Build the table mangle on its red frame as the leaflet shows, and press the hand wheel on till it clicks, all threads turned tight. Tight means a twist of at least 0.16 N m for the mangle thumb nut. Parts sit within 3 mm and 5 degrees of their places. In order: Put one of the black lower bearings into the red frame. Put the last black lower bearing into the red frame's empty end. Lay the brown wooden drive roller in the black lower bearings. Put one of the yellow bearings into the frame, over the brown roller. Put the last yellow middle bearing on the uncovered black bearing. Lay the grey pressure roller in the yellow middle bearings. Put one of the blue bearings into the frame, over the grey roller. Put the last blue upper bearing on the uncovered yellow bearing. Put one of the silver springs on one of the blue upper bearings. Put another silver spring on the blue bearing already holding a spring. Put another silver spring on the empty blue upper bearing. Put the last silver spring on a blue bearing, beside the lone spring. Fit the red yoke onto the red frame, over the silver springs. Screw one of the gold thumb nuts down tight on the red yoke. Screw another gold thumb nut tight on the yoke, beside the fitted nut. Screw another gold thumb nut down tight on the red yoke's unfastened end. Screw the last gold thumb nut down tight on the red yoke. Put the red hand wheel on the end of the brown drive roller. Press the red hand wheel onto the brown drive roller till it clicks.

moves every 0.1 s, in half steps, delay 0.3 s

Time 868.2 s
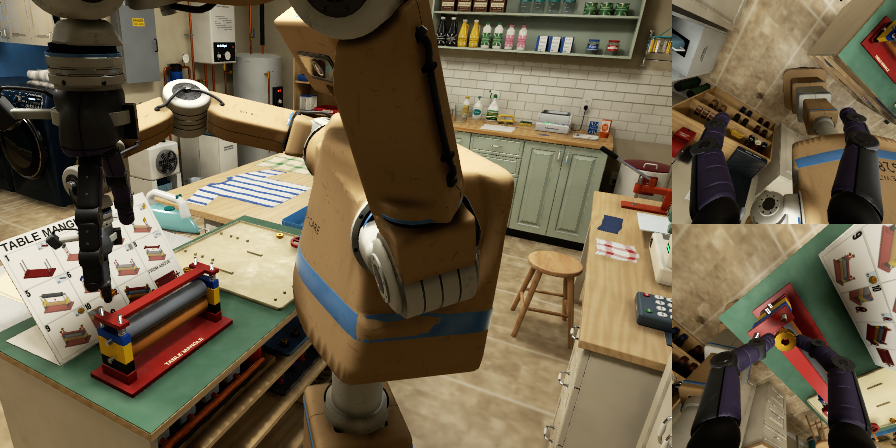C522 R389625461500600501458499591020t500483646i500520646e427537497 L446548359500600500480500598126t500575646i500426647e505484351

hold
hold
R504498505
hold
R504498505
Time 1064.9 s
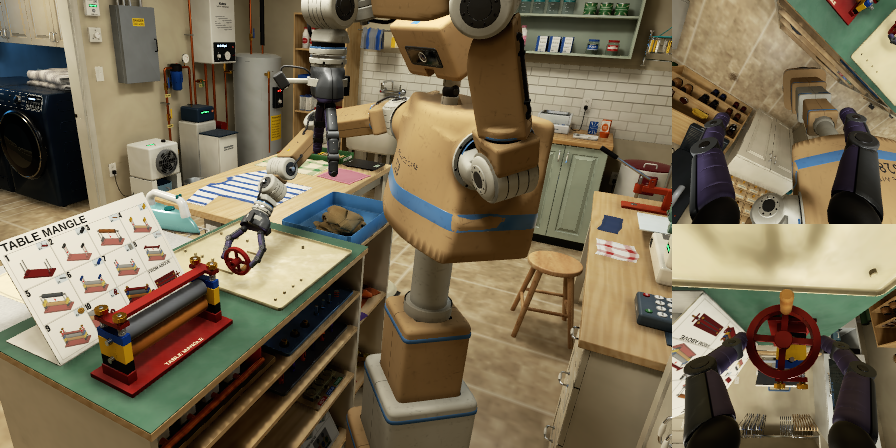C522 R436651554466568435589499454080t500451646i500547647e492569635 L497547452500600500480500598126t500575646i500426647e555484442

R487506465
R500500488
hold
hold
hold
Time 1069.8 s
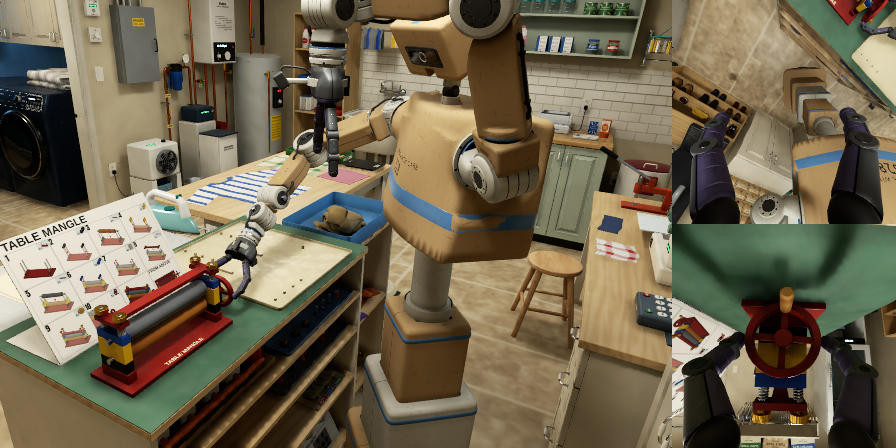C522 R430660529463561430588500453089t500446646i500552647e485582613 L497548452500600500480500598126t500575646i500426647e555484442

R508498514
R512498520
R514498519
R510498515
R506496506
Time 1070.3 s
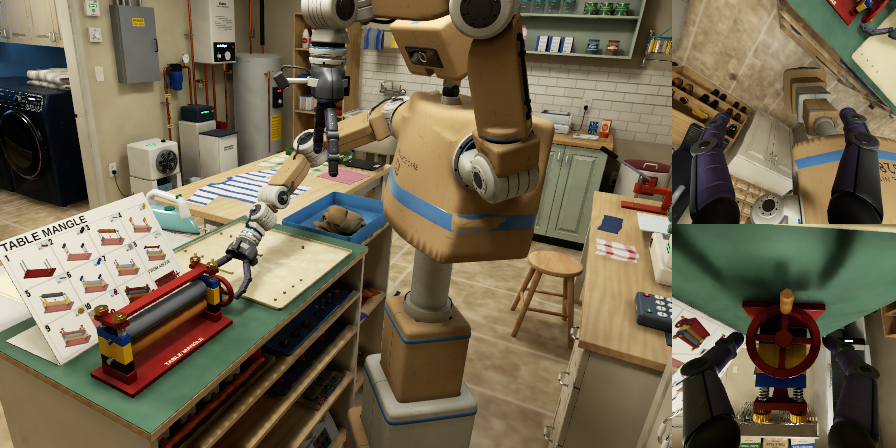C522 R430660530463561430588500453094t500444646i500555647e486582614 L497548451500600500480500598126t500575646i500426647e555484442

hold
hold
hold
Rt500512500i500489500
hold
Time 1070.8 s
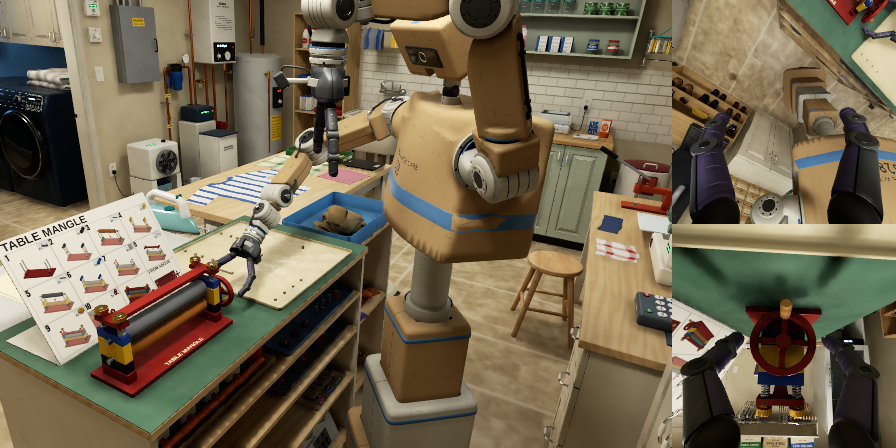C522 R432660533463561430588500453094t500444646i500555647e487582617 L497548452500600500480500598126t500575646i500426647e555484442

Ri500489500
Rt500504500i500496500
Rt500503500i500496500
Rt500504500i500496500
Rt500501500i500496500
Rt500504499i500494499
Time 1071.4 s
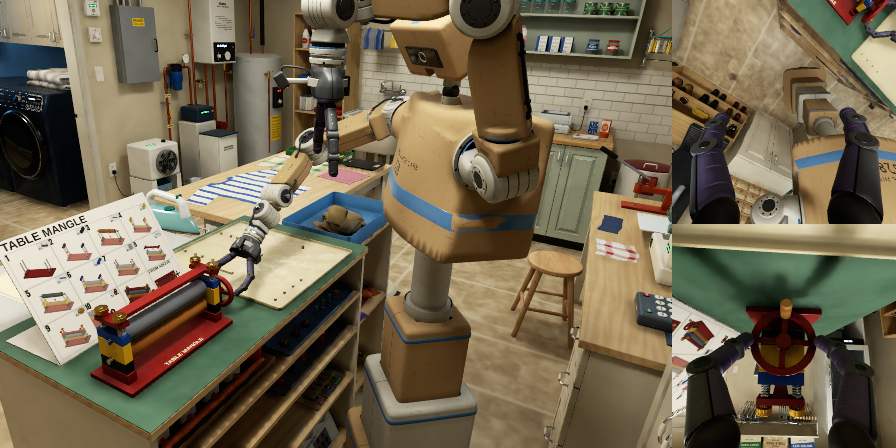C522 R432660533463561430588500453071t500457646i500544647e487582617 L497547452500600500480500598126t500575646i500426647e555484442

Rt500513498i500480496
Rt500505500i500492499
Rt500497501i500505501
hold
hold
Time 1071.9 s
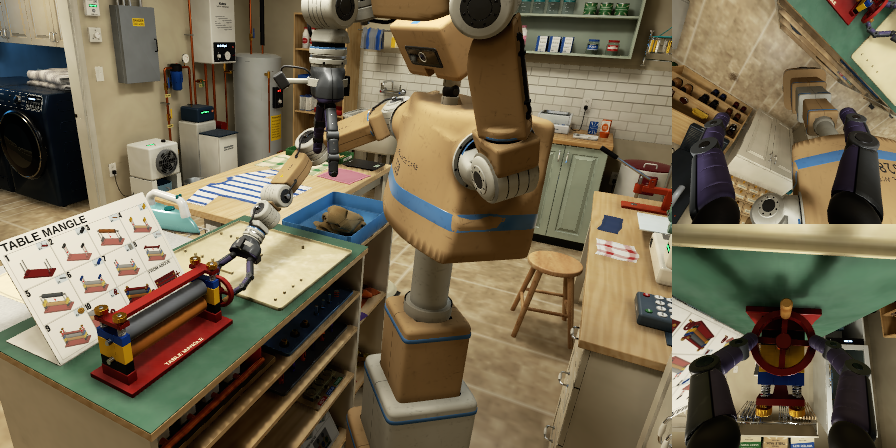C522 R432660533463561430588500453054t500464645i500534646e487582617 L497547452500600500480500598126t500575646i500426647e555484442

hold
hold
hold
R501496498
R499496493
R497496489
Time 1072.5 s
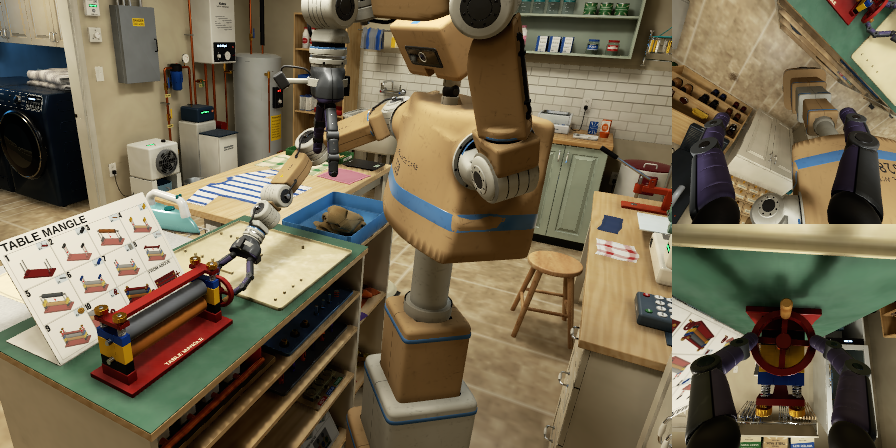C522 R432660533463561430588500453061t500461646i500539647e487582617 L497547452500600500480500598126t500575646i500426647e555484442

R496498486
R495496484
R495496481
R493496480
Rt500499500
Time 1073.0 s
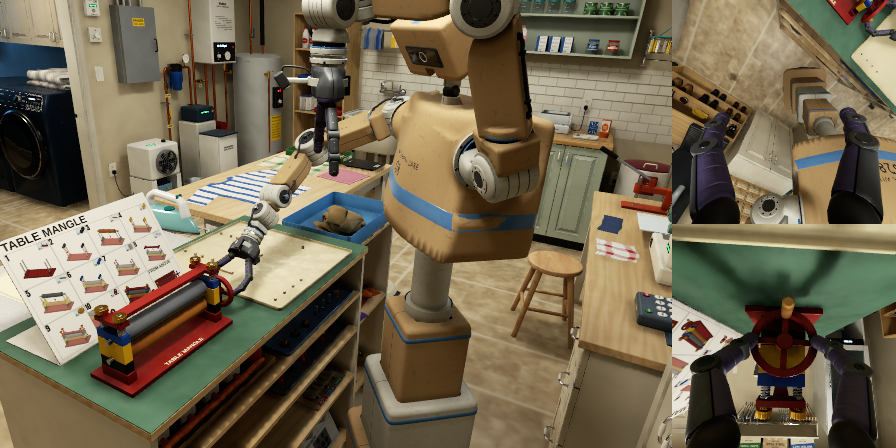C522 R431660532464561430589500454062t500461646i500540646e486582616 L497547452500600500480500598126t500575646i500426647e555484442

R495494481i500498501
hold
hold
R494494478
R492494477
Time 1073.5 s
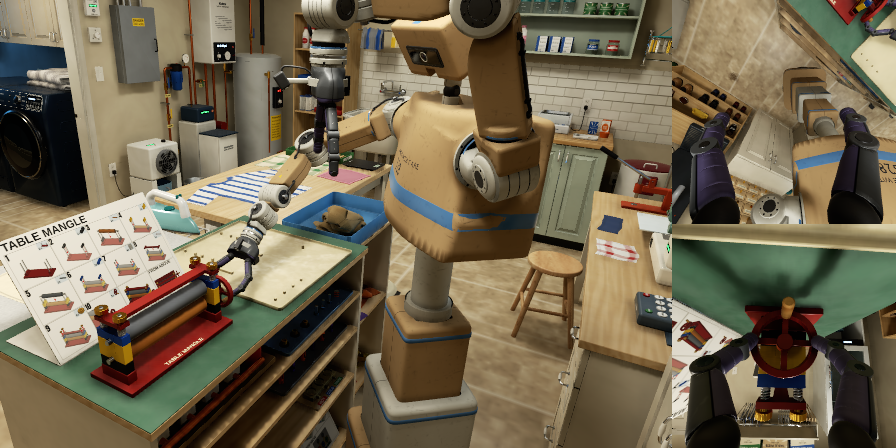C522 R431660532464562430589500454063t500461646i500540646e486582614 L497547452500600500480500598126t500575646i500426647e555484442

Rt500498500i500497501
hold
Rt500498501i500497502
Ri500497502
R494494478t500491501i500504502
R497494485t500477500i500518502
R503494495t500474499i500522501
R505494503t500479498i500523500
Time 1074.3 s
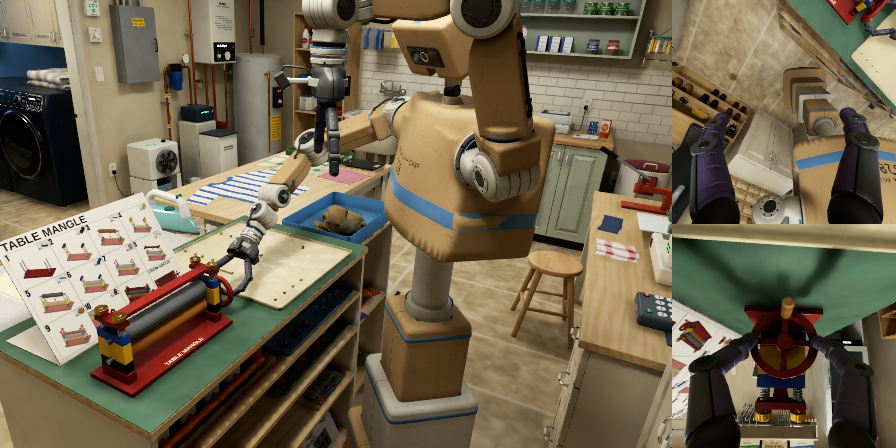C522 R431660532465562430589500454063t500461646i500540646e486582614 L498547452500600500480500598126t500575646i500426647e555484442

R513496505t500498499i500521498
R512498511t500506501i500503499
Rt500507501i500495500
R503496504
Ri500496500
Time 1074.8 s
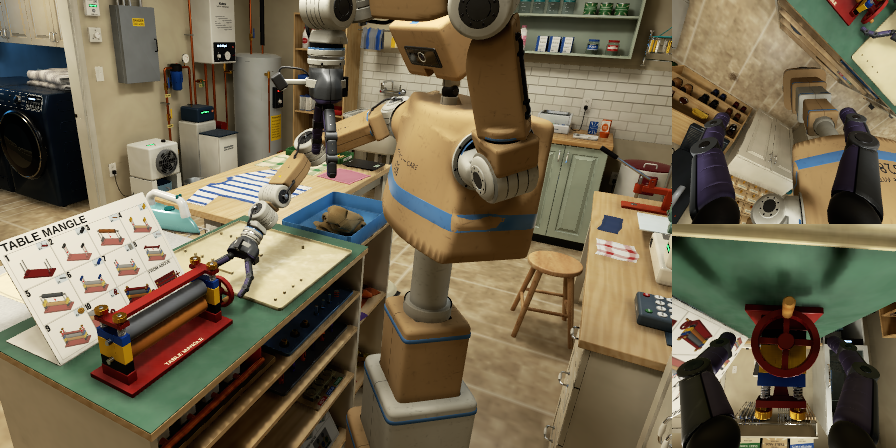C522 R431660532464561430589500454111t500435645i500562647e486582616 L497548451500600500480500598126t500575646i500426647e555484441

hold
hold
hold
R503496499
R499496493
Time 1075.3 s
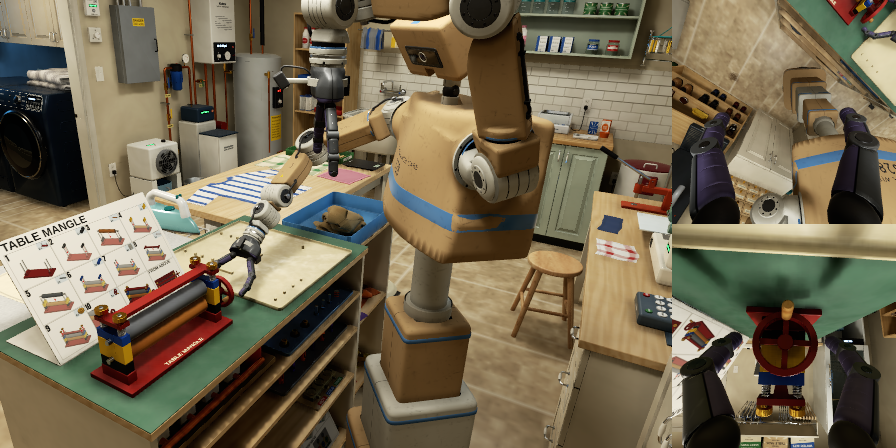C522 R432660534463561430588500453099t500442646i500557647e487582617 L497547452500600500480500598126t500575646i500426647e555484442

R495496484
R493498480
R493498480
R498496487
hold
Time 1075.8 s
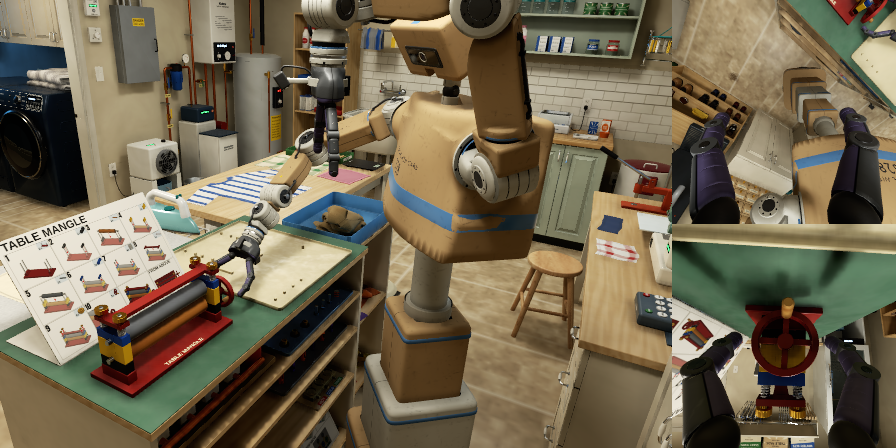C522 R431660532463561430588500453098t500442646i500557647e486582616 L497547452500600500480500598126t500575646i500426647e555484442

hold
R502498501
hold
hold
Rt500504500i500495500
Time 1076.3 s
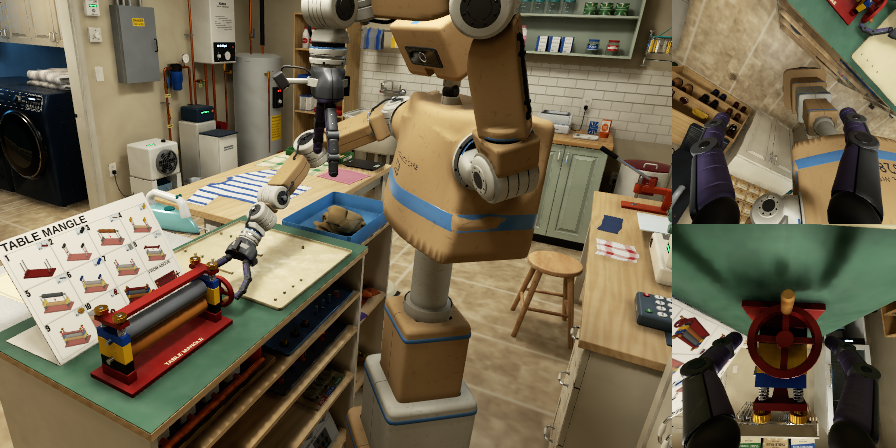C522 R430660529463561430588500453098t500442646i500557647e486583613 L497547452500600500480500598126t500575646i500426647e555484442

Rt500510500i500488500
Rt500510500
Rt500508500i500501500
Rt500501500i500491500
Rt500515500i500468496
Rt500529496i500448487
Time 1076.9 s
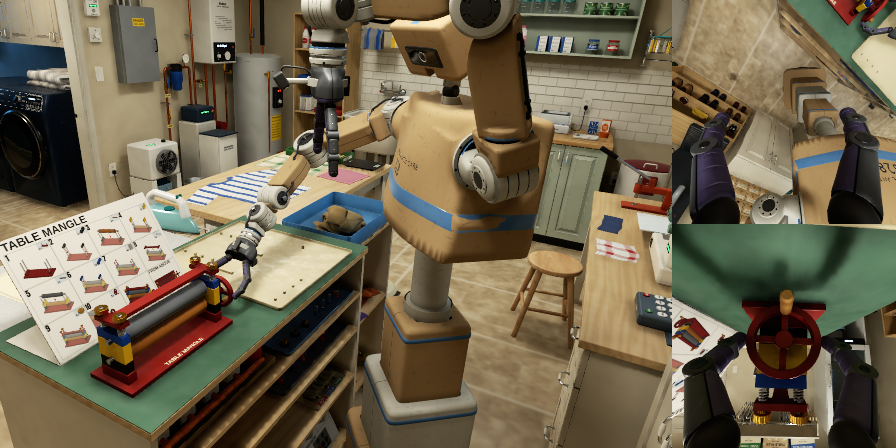C522 R430660529463561430588500453085t500449646i500550647e486583613 L497548452500600500480500598126t500575646i500426647e555484442

Rt500536494i500447484
Rt500540492i500446482
Rt500541491
hold
Rt500539492
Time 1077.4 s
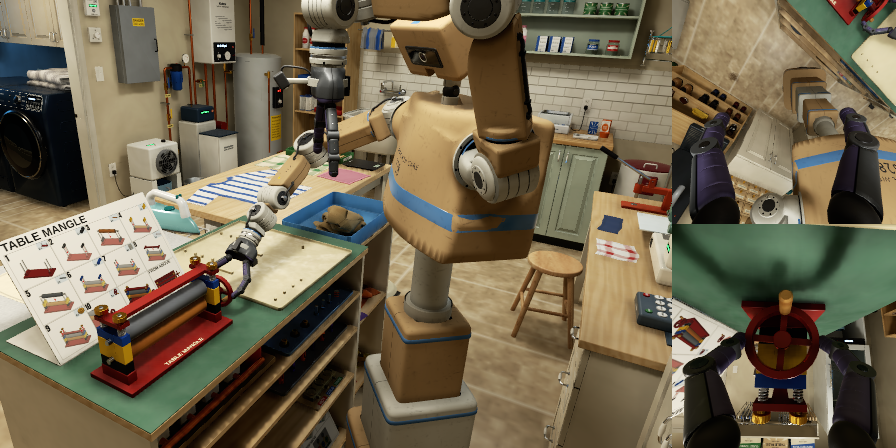C522 R430660529463561430588500453080t500450646i500546646e486583613 L497547451500600500480500598126t500575646i500426647e555484442

hold
hold
R503496502
R506496506
R508496511
R509496512
R509496512
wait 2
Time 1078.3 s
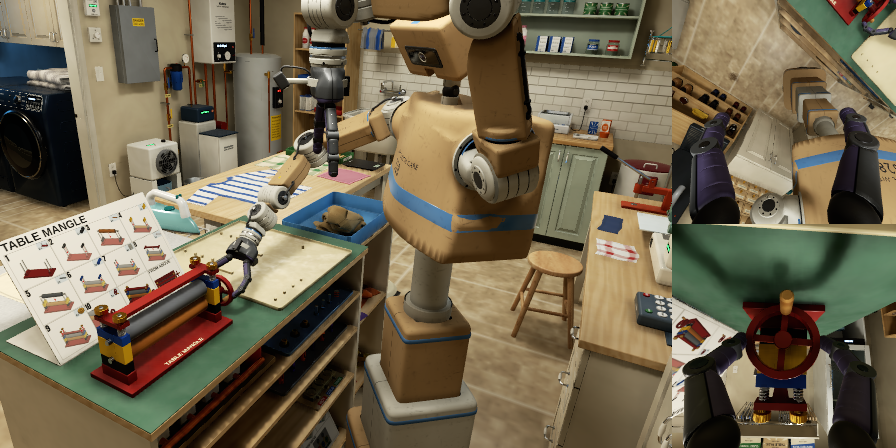C522 R431660530463561430588500453080t500450646i500547646e486583614 L497548451500600500480500598126t500575646i500426647e555484442

hold
hold
R504498505
R502498501
R499496497
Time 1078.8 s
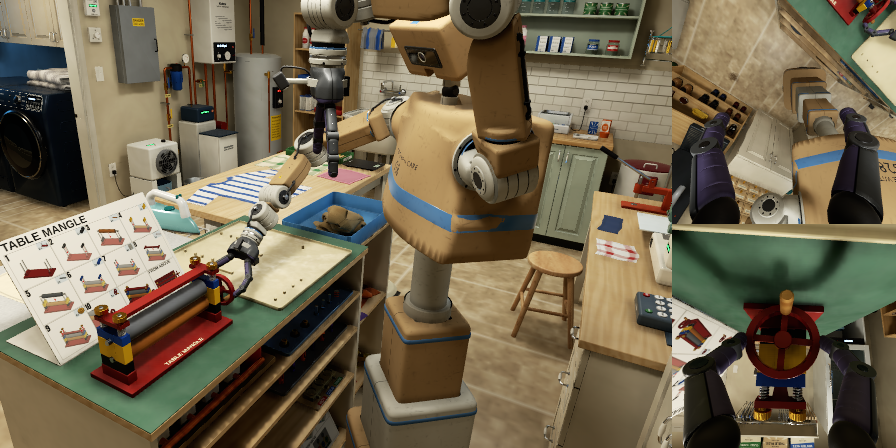C522 R431660531463561430588500453080t500450646i500547646e486582615 L497548451500600500480500598126t500575646i500426647e556484441

R498496495
hold
R500496496
hold
hold
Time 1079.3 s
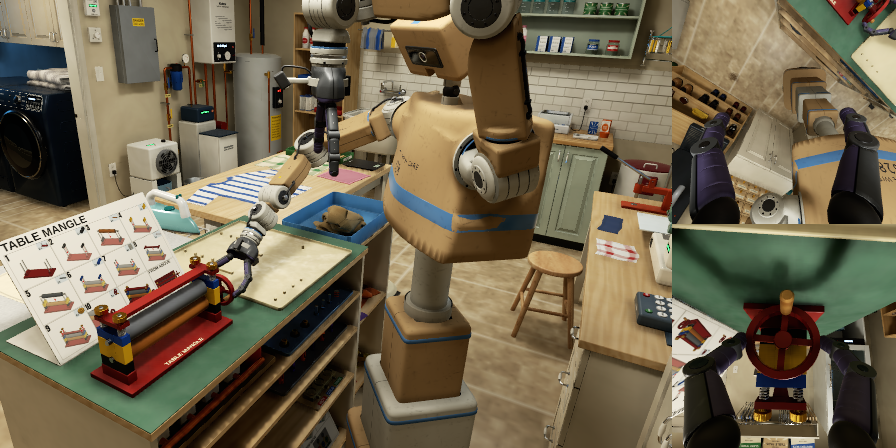C522 R431660531463561430588500453080t500450646i500547646e486583614 L497547452500600500480500598126t500575646i500426647e556484442

Rt500537493i500447483
Rt500518499i500473497
Rt500499500i500500501
Rt500498500i500502500
Rt500496500i500503500
Rt500490500i500510500
Rt500487500i500515500
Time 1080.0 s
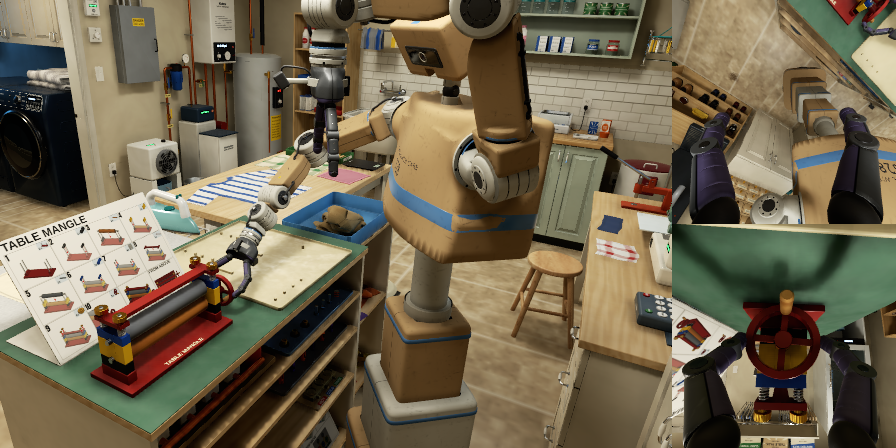C522 R430660530463561430589500453082t500450646i500548647e486583614 L497547452500600500480500598126t500575646i500426647e555484442

R503498499t500492500i500511500
Rt500498500i500504500
hold
hold
R509486512e497486510
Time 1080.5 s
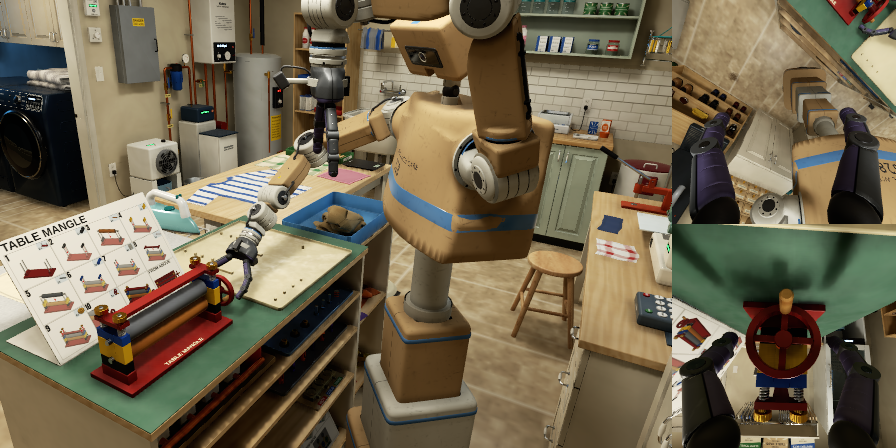C522 R430660530463561430588500453109t500436646i500562647e486583614 L497548452500600500480500598126t500575646i500426647e555484442

R518470529
R524456543503500499500
R527448547509500496500
R525442541517498491500
R519440531523498488500
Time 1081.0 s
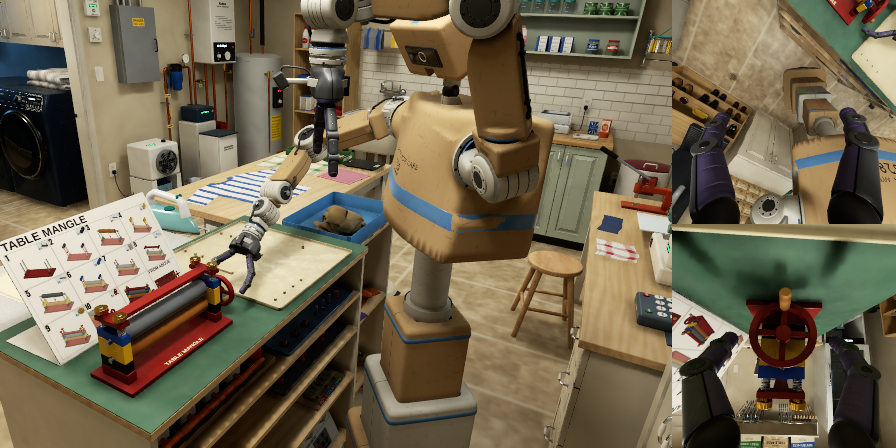C522 R433656534463561430588500453109t500437646i500562647e486580618 L497548451500600500480500598126t500575646i500426647e555484441

R516438525527500485500
R514438524529500484500
R513448521526500487500
R511458517522500489500
R509472512514498492500
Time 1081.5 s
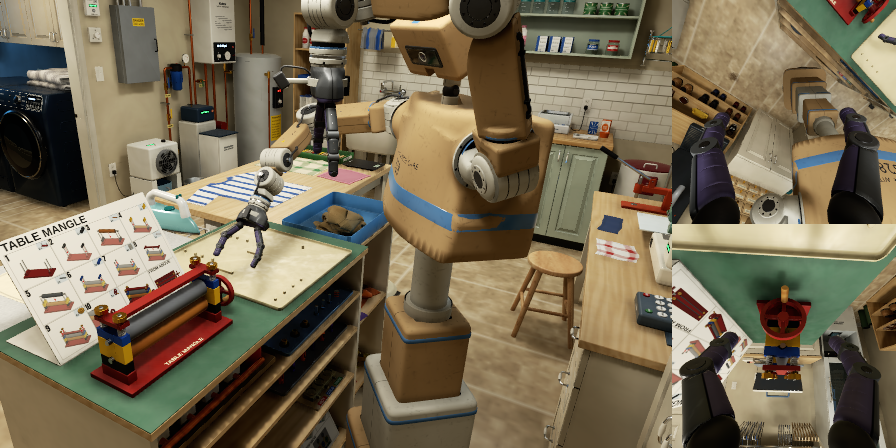C522 R438640545470578444588500453108t500437646i500562647e485561627 L497548452500600500480500598126t500575646i500426647e555484442

R504486505506498497500
R502494501503500499500
hold
hold
hold
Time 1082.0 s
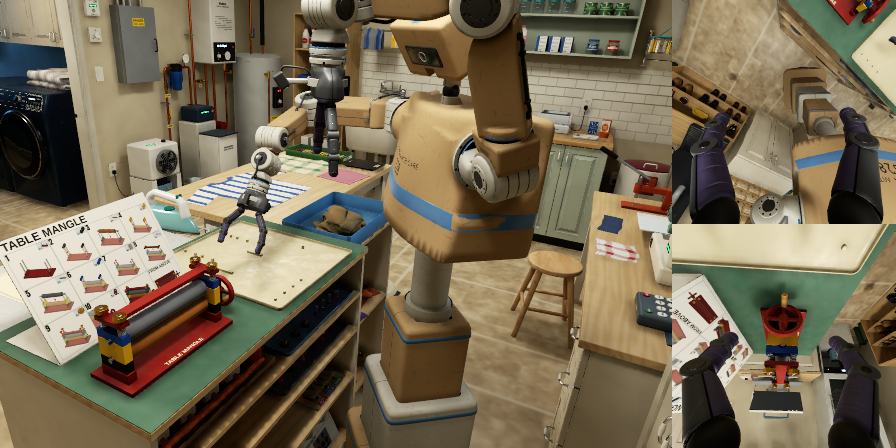C522 R440635548475584453589500454108t500437646i500562647e484554626 L497547452500600500480500598126t500575646i500426647e555484442

R504498497
R505498496
hold
hold
hold
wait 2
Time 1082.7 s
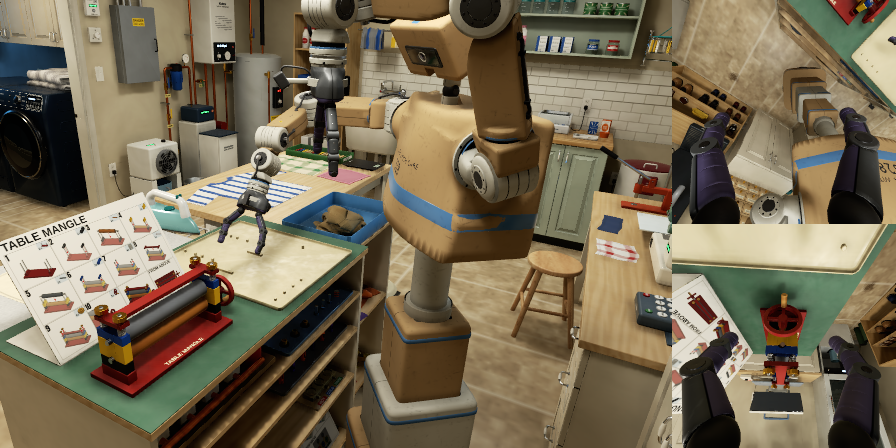C522 R440635547475585453588500453108t500437646i500562647e483554625 L497547452500600500480500598126t500575646i500426647e555484441

hold
hold
hold
hold
hold
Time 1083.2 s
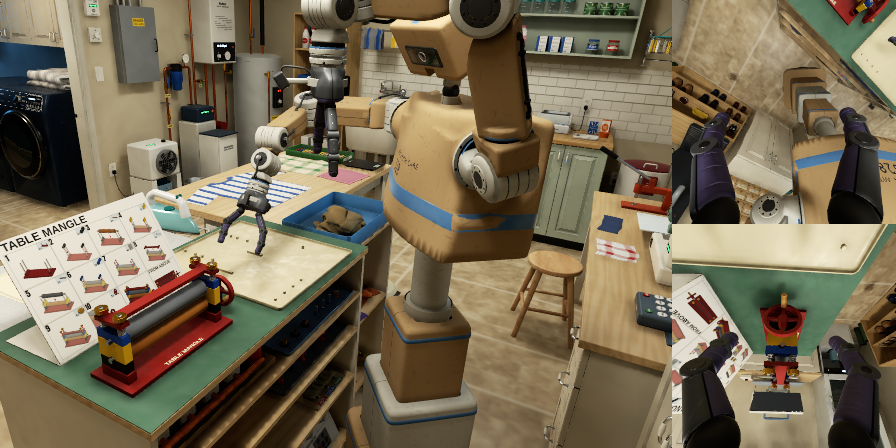C522 R440635547475585453588500453108t500437646i500562647e483554625 L497547452500600500480500598126t500575646i500426647e555484441

hold
hold
hold
hold
hold
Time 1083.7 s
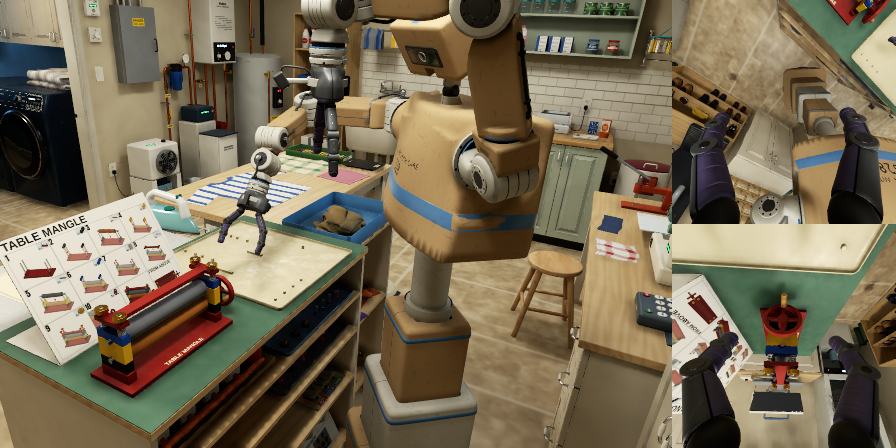C522 R440635547475585453588500453108t500437646i500562647e483554625 L497547452500600500480500598126t500575646i500426647e555484441

done
